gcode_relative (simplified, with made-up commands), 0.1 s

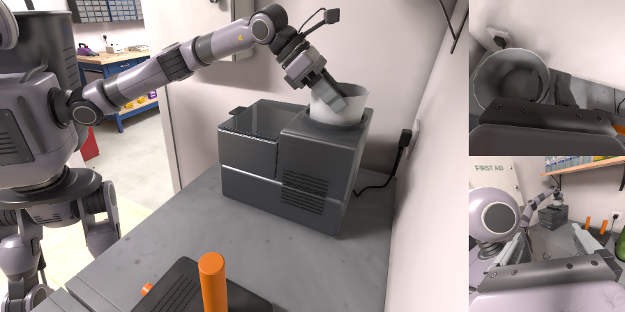R 287 -89 439, -8 99 -7, 99 8 8, 94. L 392 830 310, 43 61 -67, 81 -59 -2, 33. Camera 839 519 479, -85 17 -50, 21 98 -2

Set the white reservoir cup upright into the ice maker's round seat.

T2 G91 G1 X-5.5 Y-6.9 Z8.6
